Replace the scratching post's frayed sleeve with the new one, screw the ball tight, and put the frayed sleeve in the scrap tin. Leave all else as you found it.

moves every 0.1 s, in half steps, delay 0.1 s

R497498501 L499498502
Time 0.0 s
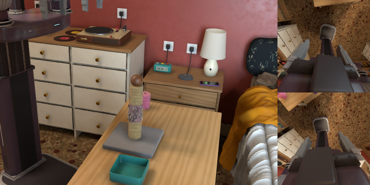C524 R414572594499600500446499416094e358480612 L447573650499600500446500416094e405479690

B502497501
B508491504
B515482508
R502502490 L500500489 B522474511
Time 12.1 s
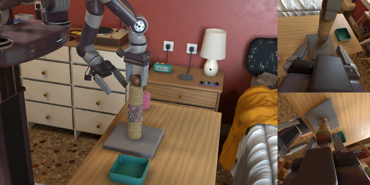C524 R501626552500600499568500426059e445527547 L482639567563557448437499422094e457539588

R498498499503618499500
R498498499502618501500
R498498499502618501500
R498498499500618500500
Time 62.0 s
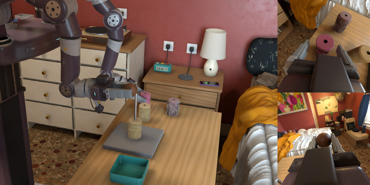C524 R499610498595490469469500405047e438547518 L516681632582557505506500400094e473580630

L530514502
L517508501
hold
hold
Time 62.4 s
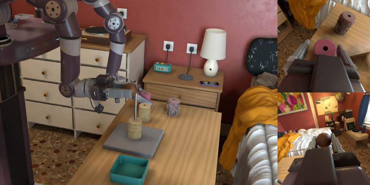C524 R498610498595490469469500405047e438547518 L520684633582557505506500400094e473582630

hold
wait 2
L497496501500500500460
L497496501500500500460
L498498499500500500460
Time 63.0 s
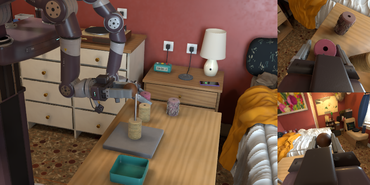C524 R498610498595490469469500405047e438547518 L520683633582557505506500400059e473581630

L498500499500500500460
L498500499498500499490
L498500499498500499490
L498500499500500500490
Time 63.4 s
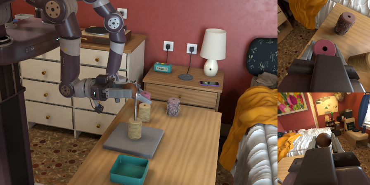C524 R498610498595490469469500405047e438547518 L520683633582557505506500400059e473582630

hold
hold
hold
L498488499
L498470499
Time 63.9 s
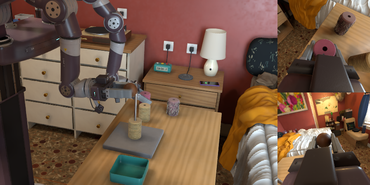C524 R498610498595490469469500405047e438547518 L520683633582558505506501400059e474581630

L498444495498502499500
L497418486500504500500
L495406470500508500500
L492410451501512498500
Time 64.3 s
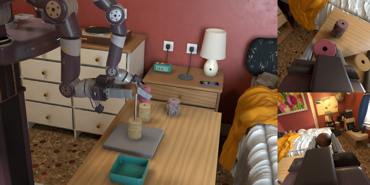C524 R499610499595490469469500405047e438547518 L520669631581558503504500400059e475565628

L491416438501516498500
L490424426501520498500
L488430419498522499500
L487430417498522499500
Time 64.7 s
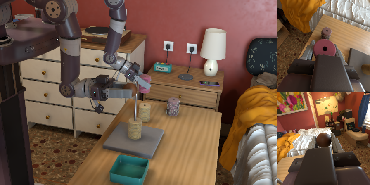C524 R498610498595490469469500405047e438547518 L518652617581558494492501400059e474549619

L487430417500524500500
L486430416501524498500
L485430418498524499500
L485430418498522499500
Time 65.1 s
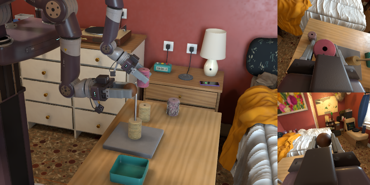C524 R498610498595490469469500405047e438547518 L515637599579558480476501403059e468534610

L485430418500522500500
L487428417500522500500
L486430416500522500500
L486432416498524499500
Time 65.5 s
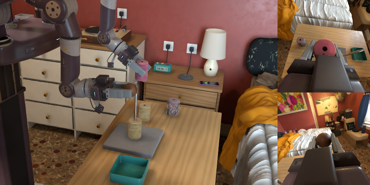C524 R498610498595490469469500405047e438547518 L512622581575558468461500408059e460519603

L484440415498522499500
L483454417500520500500
L484470419500520500500
L485484422500520500500
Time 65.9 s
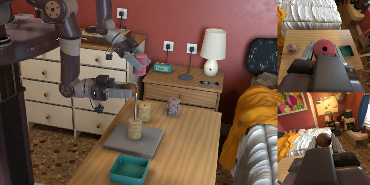C524 R498610498595490469469500405047e438547518 L508611564570557457447500415059e453511597

L486496431500518500500
L487502443498514499500
L490502461498510499500
L494500484
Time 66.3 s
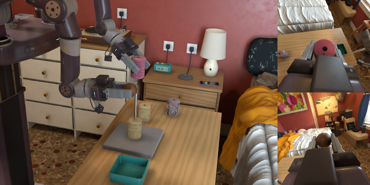C524 R498610498595490469469500405047e438547518 L506611550565557450438500421059e451513593

hold
L497498501
hold
hold
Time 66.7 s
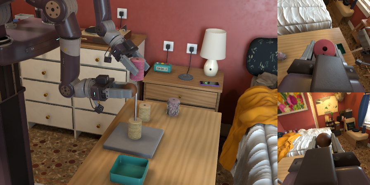C524 R498610498595490469469500405047e438547518 L506611548564557449437500422059e451513592

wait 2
L497508501
L496520500
L495528502
L497532501
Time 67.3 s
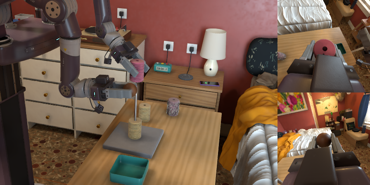C524 R498610498595490469469500405047e438547518 L505614548564557449437500422059e453516591

L497534501
L497530501
L497518503
hold
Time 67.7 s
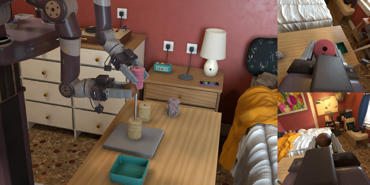C524 R498610498595490469469500405047e438547518 L505622548564557449437500422059e455522589

hold
hold
L497518501
L497542501
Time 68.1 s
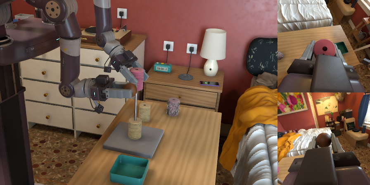C524 R498610498595490469469500405047e438547518 L505623548564557449437500422059e456523588

L497566501
L497586501
L497598503
L497596503
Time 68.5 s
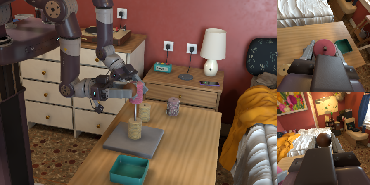C524 R498610498595490469469500405047e438547518 L506641548564557449437500422059e461540585

L496582505
L494564504
L497544503
L497530503
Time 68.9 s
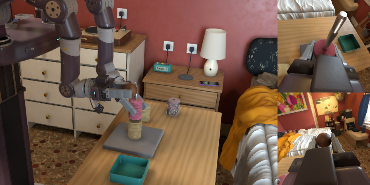C524 R498610498595490469469500405047e438547518 L506657548564557449437500422059e463555583

L497514503
hold
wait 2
L497506503499500502535
hold
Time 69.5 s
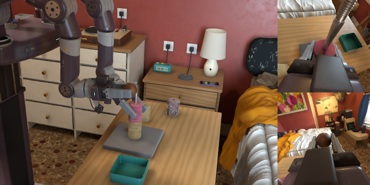C524 R498610498595490469469500405047e438547518 L506658548564557449437501422059e463557583

hold
hold
hold
L497502501499500502500
hold
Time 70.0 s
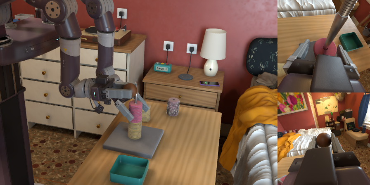C524 R499610498595490469469500405047e438547518 L506659549564557449437500422094e463557583

hold
hold
hold
L490498509
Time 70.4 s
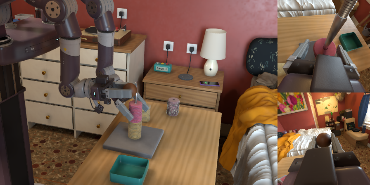C524 R498610498595490469469500405047e438547518 L505659549564557449437500422094e463557583

L474496521
L459494541500498500500
L446496566500494500500
L455504587498488499500
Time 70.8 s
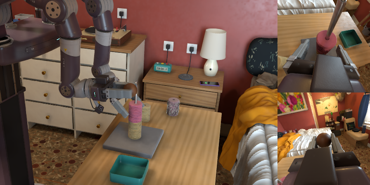C524 R498610498595490469469500405047e438547518 L497658557564558450439500421094e462556585

L477516601498482499500
L498526608500476500500
L513530609501472498500
L518532607501470498500
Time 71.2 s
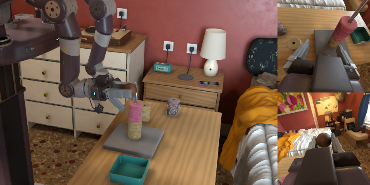C524 R498610498595490469469500405047e438547518 L496663580572557461452500412094e466562597

L518532607500468500500
L516526596500470500500
L510520574501476498500
L507512546501484498500
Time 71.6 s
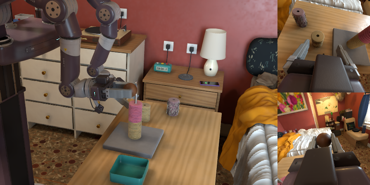C524 R498610498595490469469500405047e438547518 L500669599579557476471500404094e469569609

L502504520
hold
hold
hold
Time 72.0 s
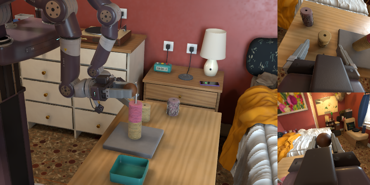C524 R498610498595490469469500405047e438547518 L500670602579557479474500403094e470570611

hold
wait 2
L510510496
L525522493
L541536489
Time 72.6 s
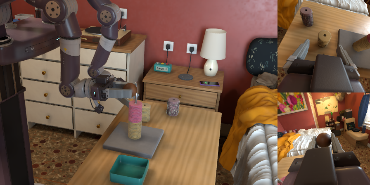C524 R498610498595490469469500405047e438547518 L502671601579557479474500403094e470572611

L551544487
L551540487
L543530490
L534520491
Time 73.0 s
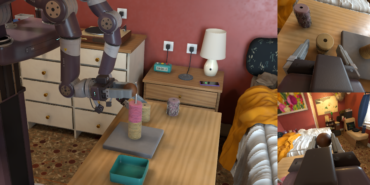C524 R499610498595490469469500405047e438547518 L514681598580557479474500403094e471580610

L527514492
L515506495
hold
L500498500
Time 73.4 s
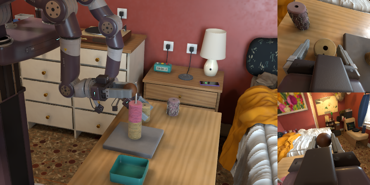C524 R498610498595490469469500405047e438547518 L519684597579557479474500403094e471582610

hold
L497498501500500500460
L497498501500500500460
L498498499500500500460
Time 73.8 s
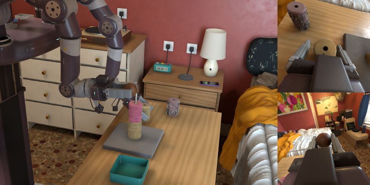C524 R498610498595490469469500405047e438547518 L519684597579557479474500403060e471582610

L500498500500500500490
L500498500500500500490
L500498500500500500490
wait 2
L497494501
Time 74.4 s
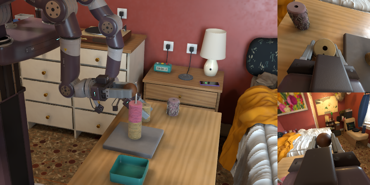C524 R498610498595490469469500405047e438547518 L519684597579557479474500403059e471582610

L497478501
L498456499
L496430494500502500500
L495408487500504500500
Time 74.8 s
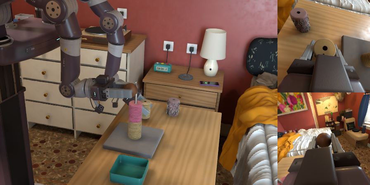C524 R499610498595490469469500405047e438547518 L518675597579558478474500404059e473573609

L493400475500506500500
L492402466501508498500
L489404459499510497500
L488406451498512499500
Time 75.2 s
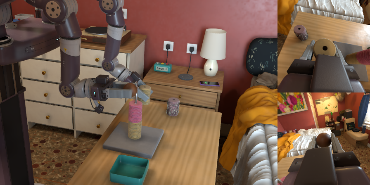C524 R498610498595490469469500405047e438547518 L516653590578557474468500405059e471552605

L487406449500514500500
L485408448500514500500
L485408448500514500500
L485406448498514499500
